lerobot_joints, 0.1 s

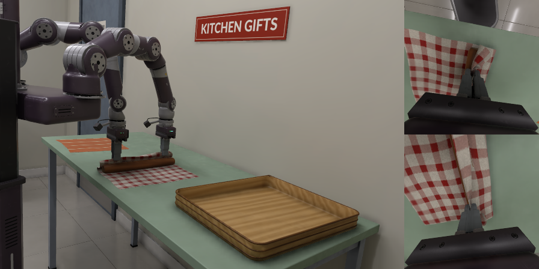R joints 2 62 19 71 -2 29 26, 525 -206 67, -1 -1 -100, 43 90 -1, 2. L joints -49 54 20 92 3 13 21, 318 -107 67, -1 -1 -100, 43 90 -1, 8. Torso joints 840. Base. Camera -737 -1017 444, 88 44 -18, 46 -89 8
{"right_j1.pos": 1.6, "right_j2.pos": 61.6, "right_j3.pos": 18.6, "right_j4.pos": 70.6, "right_j5.pos": -1.7, "right_j6.pos": 29.3, "right_j7.pos": 25.7, "right_grip.pos": 2, "left_j1.pos": -48.6, "left_j2.pos": 53.9, "left_j3.pos": 20.4, "left_j4.pos": 92.0, "left_j5.pos": 2.8, "left_j6.pos": 13.3, "left_j7.pos": 20.5, "left_grip.pos": 9, "t1.pos": 839.6, "forward.pos": 0.0, "left.pos": 0.0, "turn_left.pos": 0.0}

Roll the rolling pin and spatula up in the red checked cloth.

{"right_j1.pos": 4.5, "right_j2.pos": 61.1, "right_j3.pos": 19.9, "right_j4.pos": 72.0, "right_j5.pos": -2.3, "right_j6.pos": 27.2, "right_j7.pos": 23.4, "right_grip.pos": 0, "left_j1.pos": -51.9, "left_j2.pos": 56.2, "left_j3.pos": 19.5, "left_j4.pos": 89.1, "left_j5.pos": 3.3, "left_j6.pos": 14.6, "left_j7.pos": 23.2, "left_grip.pos": 0, "t1.pos": 839.5, "forward.pos": 0.0, "left.pos": 0.1, "turn_left.pos": 0.0}
